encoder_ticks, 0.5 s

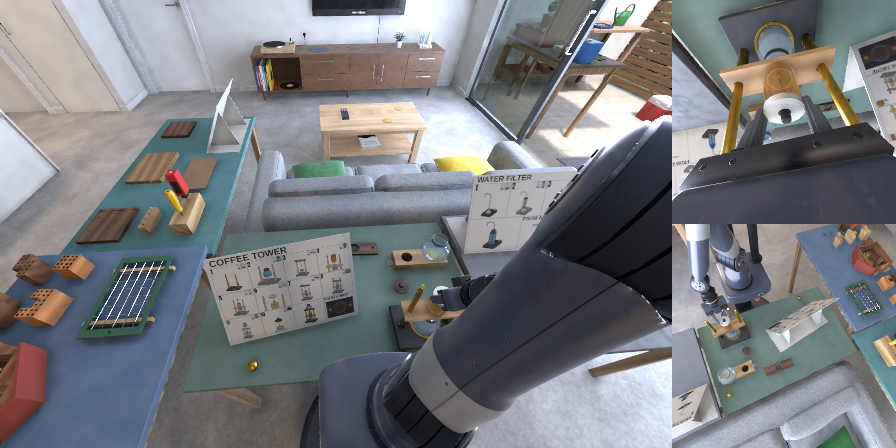R joints 52 17 133 52 27 -105, 288 -164 226, 41 5 -91, -12 99 0, 52. Torso joints 542. Base. Camera 18 147 845, 66 -5 -75, -8 -100 0
2642,2238,3557,2637,2354,855,52,542,0,0,2048

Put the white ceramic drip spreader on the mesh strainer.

2641,2246,3560,2656,2347,834,73,541,0,0,2048
